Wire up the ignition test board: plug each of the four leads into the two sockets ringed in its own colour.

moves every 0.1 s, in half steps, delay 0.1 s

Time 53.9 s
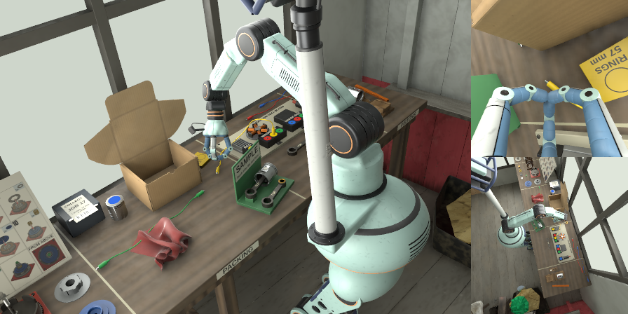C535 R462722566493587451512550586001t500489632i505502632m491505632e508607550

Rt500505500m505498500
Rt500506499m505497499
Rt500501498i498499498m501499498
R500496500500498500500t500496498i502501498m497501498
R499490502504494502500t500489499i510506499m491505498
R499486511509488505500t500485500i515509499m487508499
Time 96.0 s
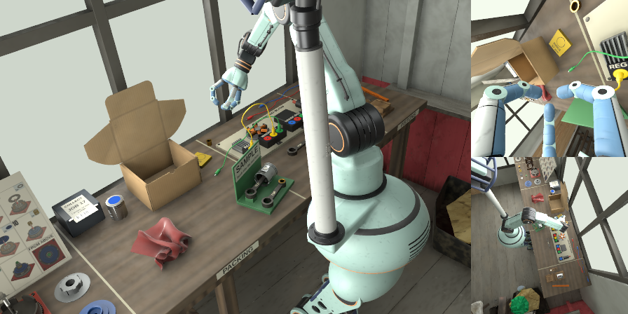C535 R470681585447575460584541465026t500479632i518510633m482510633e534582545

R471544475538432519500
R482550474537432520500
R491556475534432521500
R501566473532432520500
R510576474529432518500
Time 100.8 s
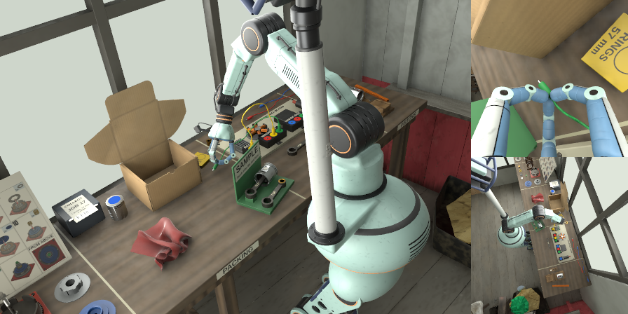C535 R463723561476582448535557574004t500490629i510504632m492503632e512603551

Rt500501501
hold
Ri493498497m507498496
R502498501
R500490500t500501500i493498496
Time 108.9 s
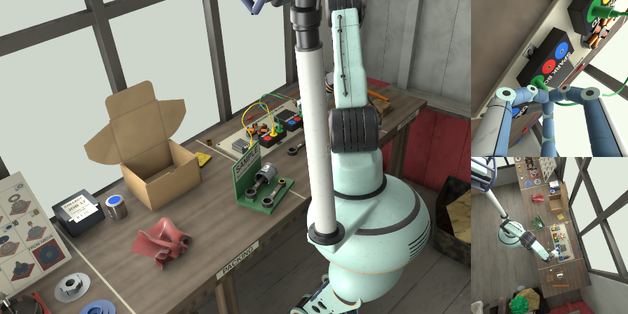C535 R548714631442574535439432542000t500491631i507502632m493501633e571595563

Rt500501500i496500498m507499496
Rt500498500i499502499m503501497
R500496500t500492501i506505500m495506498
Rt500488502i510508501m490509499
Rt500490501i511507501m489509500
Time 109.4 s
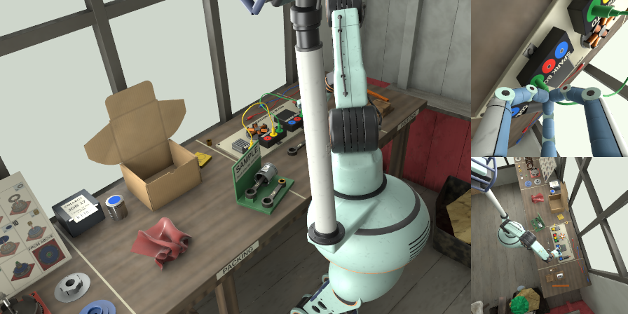C535 R549714631442574535439432542003t500489631i508504632m492502632e571595563

Ri507504501m492505501
Ri503502500
hold
R501500498
R504492497500502500500
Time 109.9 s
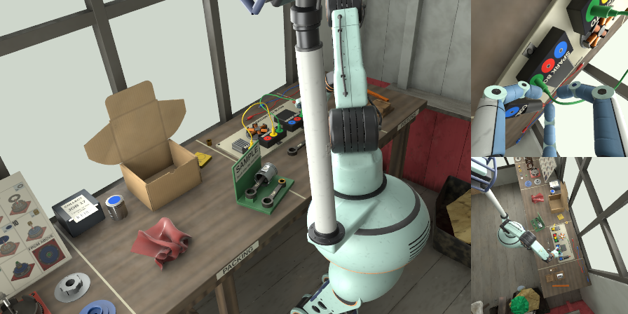C535 R549714631442574535439432542026t500479632i518510633m482511633e571595563

R507480495503506499500
R512460491504512497500
R514442487503518495500
R511430488504526493500
R505428491503532490500
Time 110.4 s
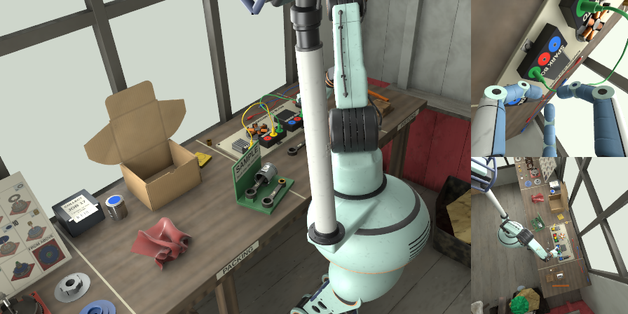C535 R551706630447574541442433546026t500479632i518510633m482511633e570587557

R491442495502536488500
R478462499500534488500
R468478500498530492500
R465488501497524494500
R472494501497518494500
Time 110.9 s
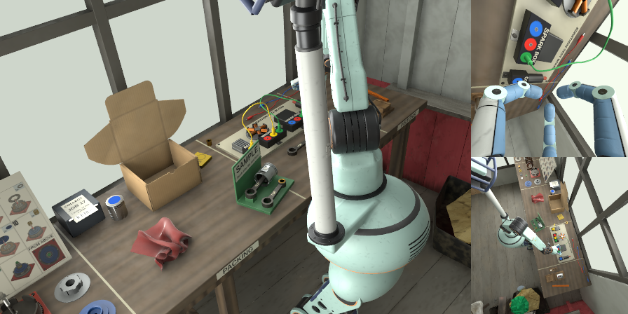C535 R549692629469577555452437561026t500479632i518511633m482511633e560574542

R482498499497510496500
hold
R497500501500502500500
hold
hold
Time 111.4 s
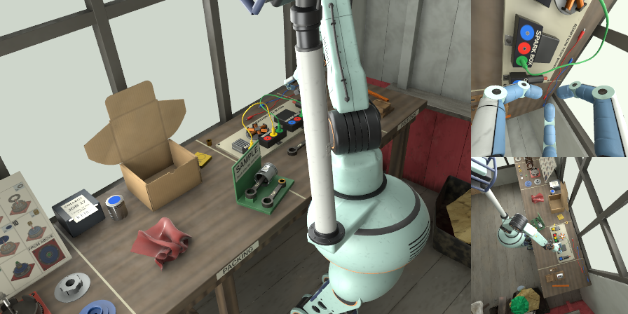C535 R545692629477579556456440567026t500479632i518511633m482511633e556573540

hold
B500499500
B499496500
B499493500
B500490500
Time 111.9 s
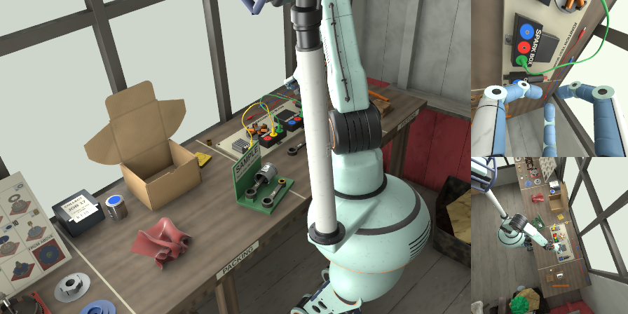C535 R545692629477579556456440567026t500479632i518511633m482511633e556573540

R502500501 B500488500
B500485500
B499482500
B499480500
B499477500
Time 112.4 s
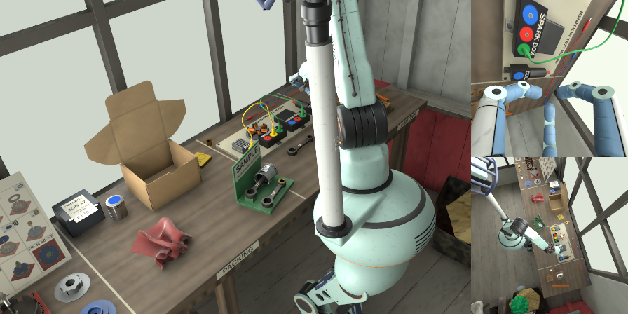C535 R551692635477579556456440567026t500479632i518511633m482511633e562573545

B499475500
B499473500
B499471500
B499469500
B499468500
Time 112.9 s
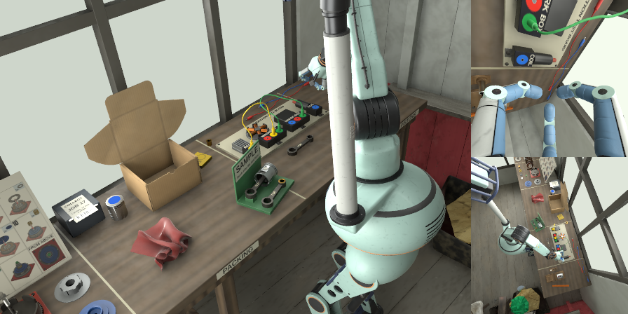C535 R561692643477579556456440567026t500479632i518511633m482511633e572573555

B499466500
B499464500
B499463500
B499462500
B499462499
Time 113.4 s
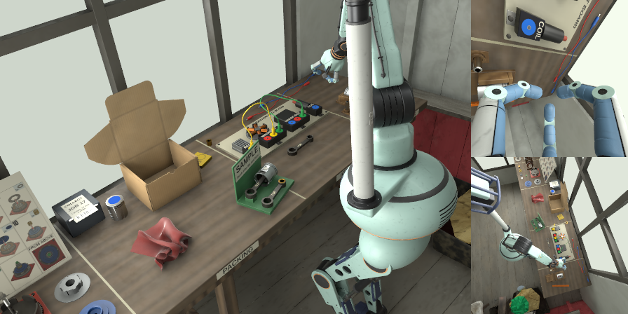C535 R576692658477579556456440567026t500479632i518511633m482511633e586573567

B499461499
B498461500
B498460500
B499460500
B499461500
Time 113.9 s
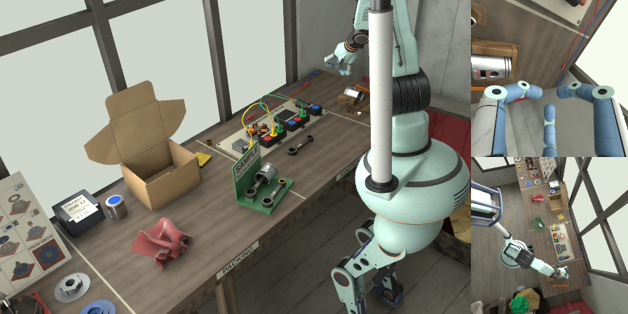C535 R592692672477579556456440567026t500479632i518511633m482511633e602573582

B499461500
B499461500
B499462500
B498464500
B498465500
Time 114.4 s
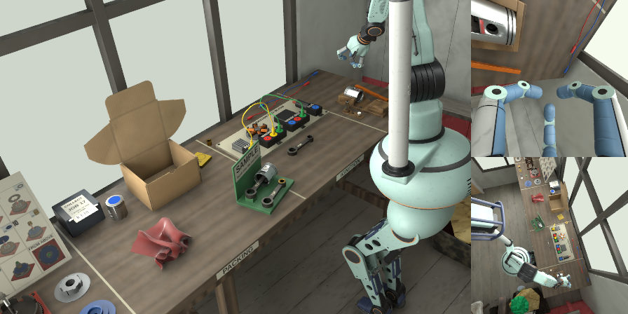C535 R608692687477579556456440567026t500479632i518511633m482511633e617573596

B499466500
B499468500
B499469500
B499471500
B499473500
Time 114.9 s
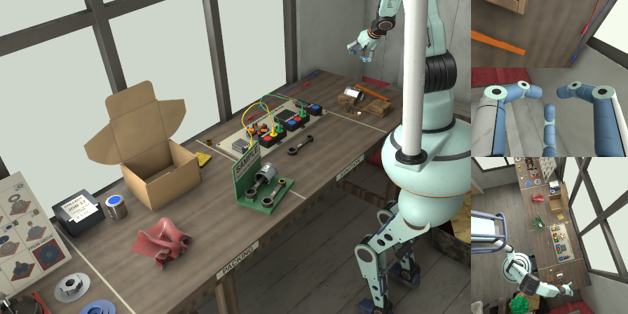C535 R621692699477579556456440567026t500479632i518511633m482511633e631573609

B499475500
B500477500
B500480500
B499482500
B499485500
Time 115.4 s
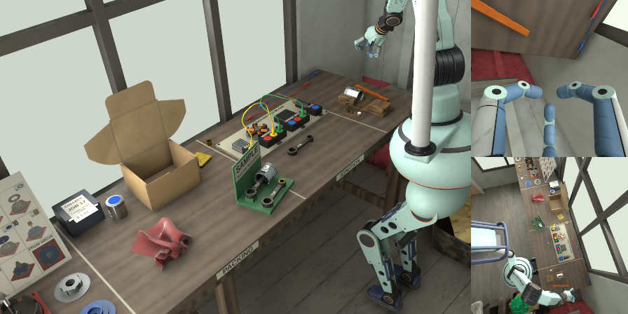C535 R630692707477579556456440567026t500479632i518511633m482511633e641573618

B500488500
B500490500
B500492500
hold
B500499500
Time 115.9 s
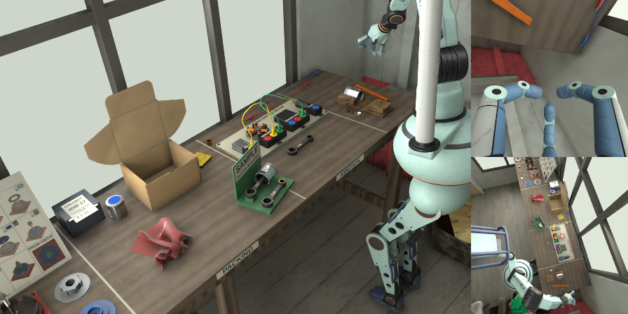C535 R635692711477579556456440567026t500479632i518511633m482511633e645573622

hold
hold
hold
hold
R498500499500504500500
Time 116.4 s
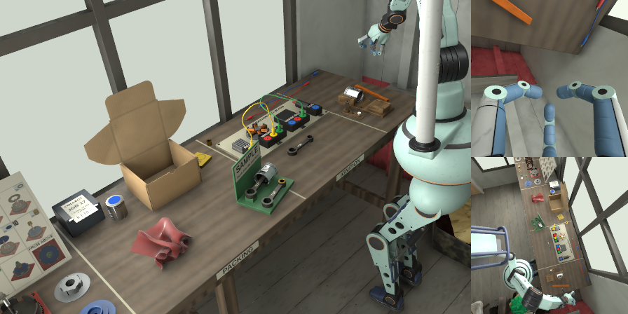C535 R635692711477579556456440567026t500479632i518511633m482511633e646573622

R492500498498508499500
R472502496496514498500
R454504493493520496500
R438506489491522495500
R431508489491520495500
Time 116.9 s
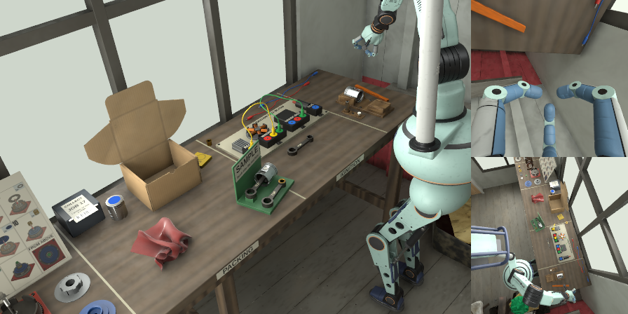C535 R628692710486582556464443574026t500479632i518511633m482511633e642572621

R429510488491520495500
R427510487489522496500
R416510486487526499500
R404512484484532500500
R395512483478538502500
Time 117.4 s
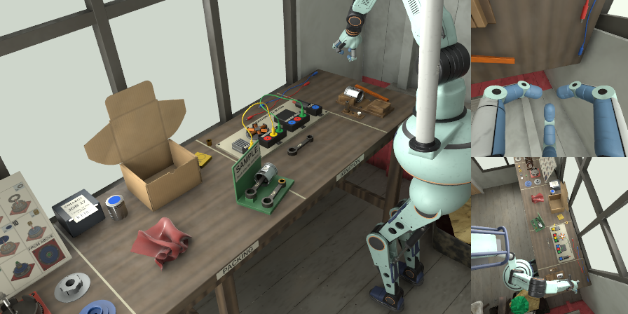C535 R607695706500588548480453586026t500479632i518511633m482511633e629575621

R389512482474542506500
R390514480471542511500
R390514480471544516500
R388514479469542519500
R387514481465540522500
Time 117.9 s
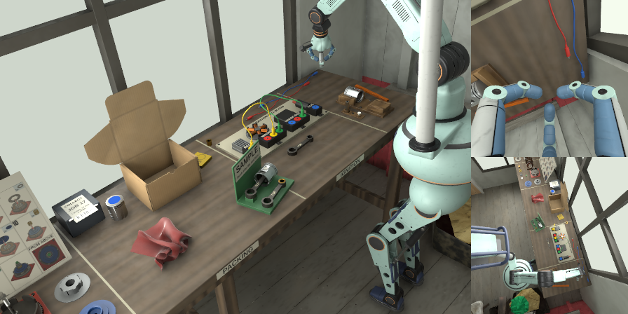C535 R577699700507597522520477595026t500479632i518511633m482511633e614586626

R391516483466538525500
R392516481465536526500
R390516480464534528500
R390518480464532528500
R392522481464530528500
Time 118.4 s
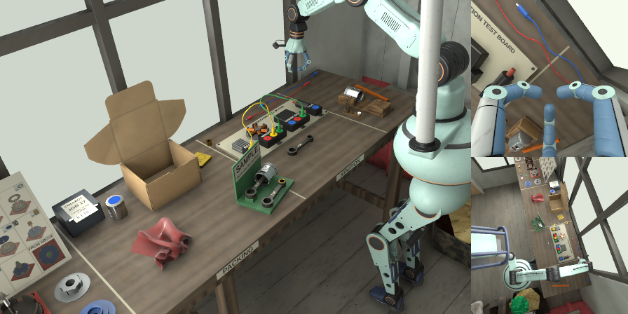C535 R546703693488599490552515584026t500479632i518511633m482511633e603604635

R396524482463526530500
R413532484467520527500
R431544485470514522500
R455548487478510515500
R472548489484506509500
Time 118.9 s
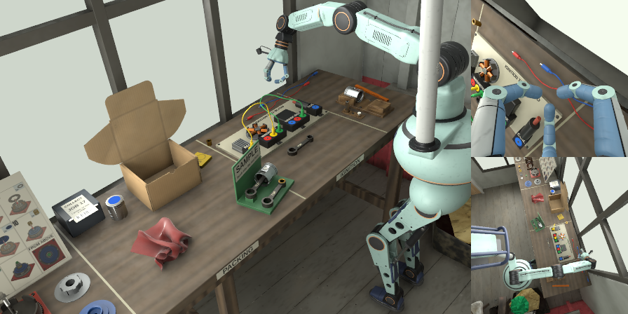C535 R522710687465587467560549564026t500479632i518511633m482511633e596630642

R485536494490502506500
R492526498494502506500
R497510501498502504500
R502504501
hold
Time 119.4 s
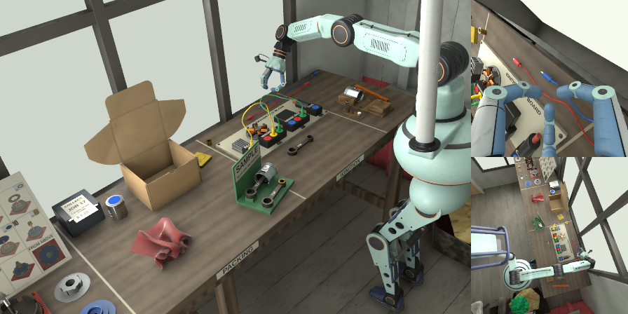C535 R517718685459582460558557557026t500479632i518511633m482511633e595643644

hold
R487512491
R475524479
R469540474
R470550476500502500500
R481554485
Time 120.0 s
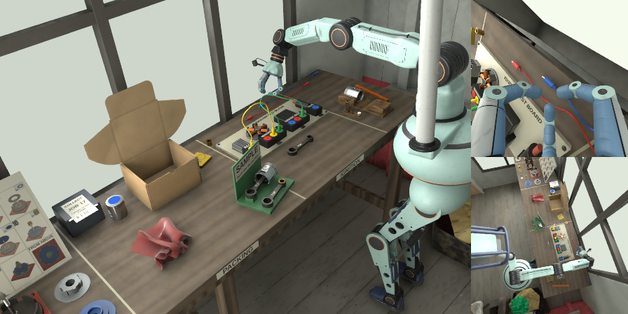C535 R513723681459582460559557557026t500479632i518511633m482511633e593646642

R490544492
R496530495
R498518499
hold
R500510500
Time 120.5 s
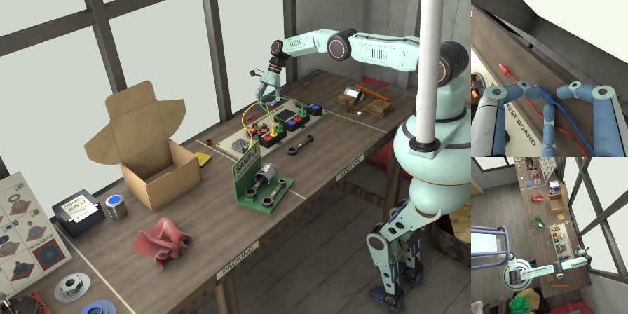C535 R511732679459582460559557557026t500479632i518510632m482509632e591656641

hold
Rm500503501
Rt500505500i496499501m504501501
R496510498m504500501
R495510497t500505500i496499501
Rt500504500i495499500m504500500
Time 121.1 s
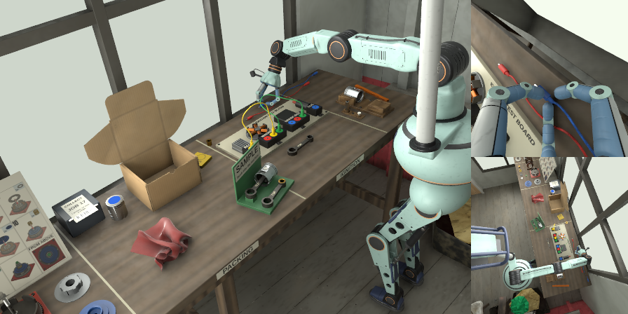C535 R511733679459582460560557557019t500483632i515507632m484507632e591656641

R498510495t500504500i495499500m505500501
R501510494t500504500i495499500
R501510494t500498500i495499500m500502501
Ri496498500
Ri496498500
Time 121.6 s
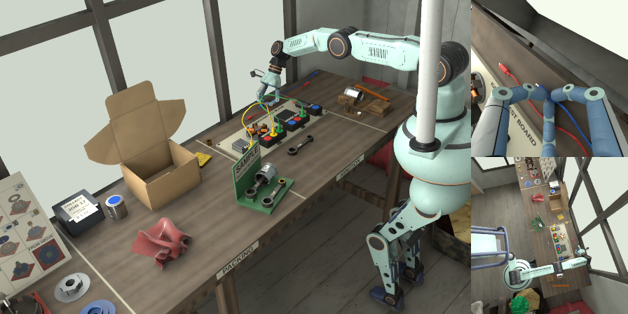C535 R511733678459582460559557557010t500486632i509505632m488506632e591653641

R499510497i496498500
Ri496498500
Rt500502499i498500498m501501500
R499508497t500504498i496499496m503500499
R499502497t500505498i495498495m505499498
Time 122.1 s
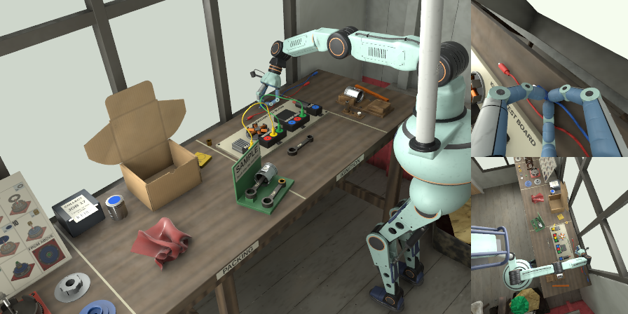C535 R511733678459582460559557557008t500484632i507503633m488505631e591653641

R499492497t500505498i494497495
R498476499
R498462499i493497495m505498497
R500456500t500502500m506498497
R500460500
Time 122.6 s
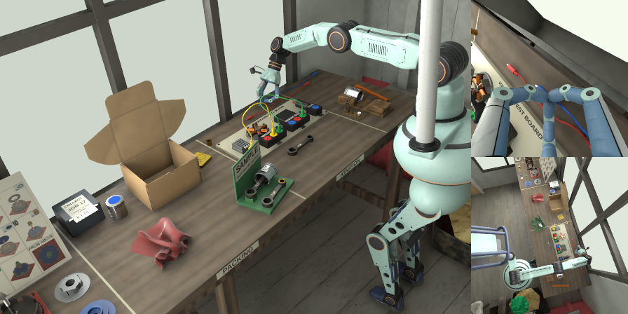C535 R511727677459582460559557557005t500489630i507502632m489505631e591647641

R502476501
R500492500
R500500500
hold
hold
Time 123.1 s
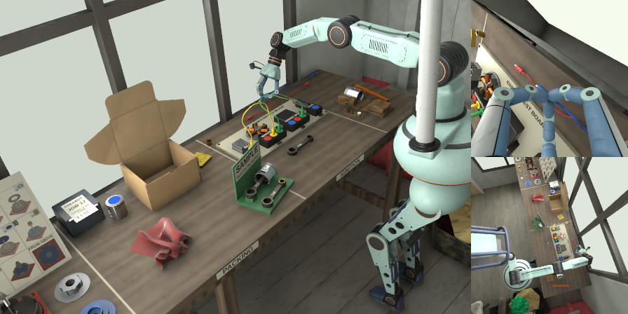C535 R511723678459582460559557557004t500490630i507502632m489505632e591642641

Rt500501500i492498495
R500500500
R500492500
R500482500502502501500m507498497
R503472499505502503500i492497495
